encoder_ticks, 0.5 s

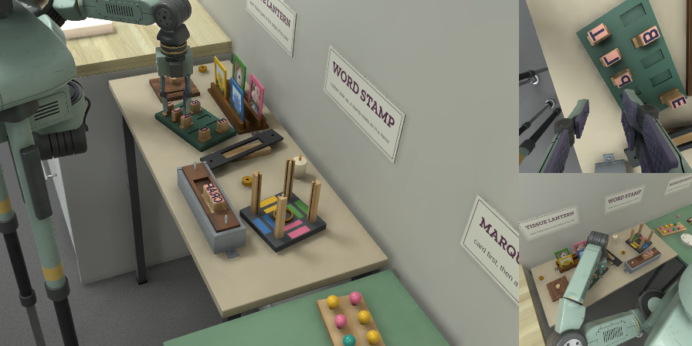R joints -72 112 61 128 55 96 -127, 537 -8 105, 0 -1 -100, 89 -45 0, 40. Torso joints 580. Base. Camera -216 -1160 990, 53 57 -63, 76 -64 5
1230,3322,2745,3510,2669,3144,599,40,580,0,0,2048

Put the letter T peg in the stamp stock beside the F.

1117,3337,2814,3464,2712,3113,444,40,579,0,0,2048
